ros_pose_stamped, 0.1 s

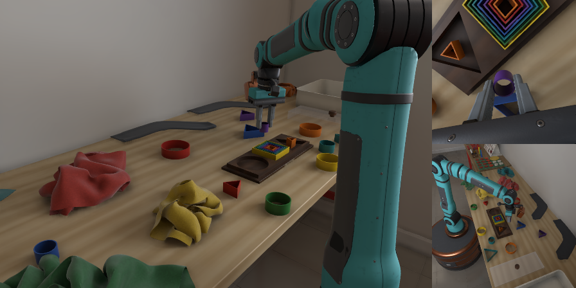R 359 -555 76, 0 0 -100, 77 64 0, 30. Camera 161 527 462, 29 -87 -39, -94 -33 3
pose: {position: {x: 0.3592, y: -0.5553, z: 0.0759}, orientation: {x: -0.424, y: -0.906, z: 0.000, w: 0.000}}
gripper: {position: 0.0297}

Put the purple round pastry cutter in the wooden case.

pose: {position: {x: 0.3555, y: -0.4883, z: 0.0757}, orientation: {x: -0.424, y: -0.906, z: -0.002, w: 0.001}}
gripper: {position: 0.0280}
